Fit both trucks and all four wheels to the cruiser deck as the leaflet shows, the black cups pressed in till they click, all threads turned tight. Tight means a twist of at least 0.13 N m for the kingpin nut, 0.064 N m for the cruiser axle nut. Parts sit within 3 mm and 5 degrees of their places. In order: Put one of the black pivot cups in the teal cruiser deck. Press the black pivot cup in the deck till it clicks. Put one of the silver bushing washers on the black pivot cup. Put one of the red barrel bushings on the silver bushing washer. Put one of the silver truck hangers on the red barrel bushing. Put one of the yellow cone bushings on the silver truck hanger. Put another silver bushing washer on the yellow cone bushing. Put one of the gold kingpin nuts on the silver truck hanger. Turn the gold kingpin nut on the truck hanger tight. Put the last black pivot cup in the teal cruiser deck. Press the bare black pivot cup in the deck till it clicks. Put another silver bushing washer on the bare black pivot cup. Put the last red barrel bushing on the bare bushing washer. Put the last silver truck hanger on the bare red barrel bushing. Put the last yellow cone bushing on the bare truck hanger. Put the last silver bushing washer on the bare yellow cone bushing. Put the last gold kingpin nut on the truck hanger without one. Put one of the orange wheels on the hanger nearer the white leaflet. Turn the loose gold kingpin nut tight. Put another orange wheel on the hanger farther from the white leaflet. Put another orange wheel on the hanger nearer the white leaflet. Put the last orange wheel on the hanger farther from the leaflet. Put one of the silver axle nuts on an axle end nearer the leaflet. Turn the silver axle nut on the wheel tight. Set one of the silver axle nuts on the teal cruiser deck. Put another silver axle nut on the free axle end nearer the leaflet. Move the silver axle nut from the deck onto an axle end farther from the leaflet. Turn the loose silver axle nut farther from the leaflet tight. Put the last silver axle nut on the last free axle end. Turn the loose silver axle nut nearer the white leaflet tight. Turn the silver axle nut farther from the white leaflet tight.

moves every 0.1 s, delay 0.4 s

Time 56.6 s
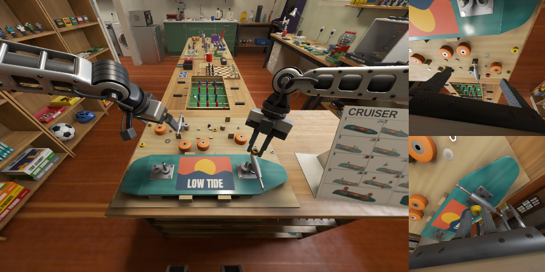C545 R538586317476594474575501434023e608520289 L465577344515588544405500531110e398504286 E500545

hold
R499504501e499498501
R498507501
R498507501
R500506500500501500500
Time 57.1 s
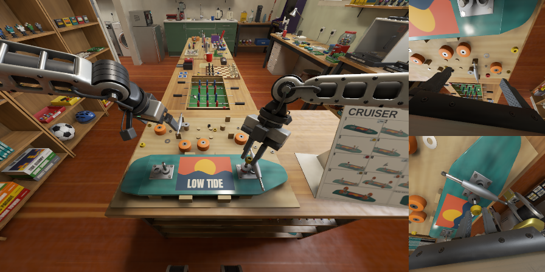C545 R535588314473593473569499428023e608520289 L465577344514588544405500531110e398504286 E500545

R500504500501507500500
R500504500501513500500
R500503501500516500500
R499503501500515501500
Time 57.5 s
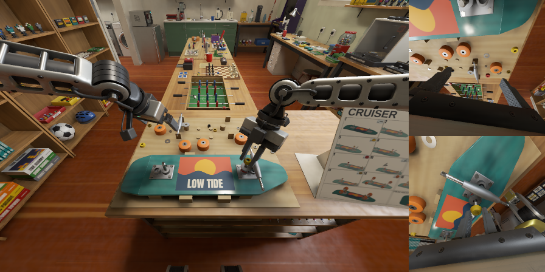C545 R535590314473593473569499428023e607521290 L465577344515588544405500531110e398504286 E500545

R499502501500509500500
hold
hold
R500507500
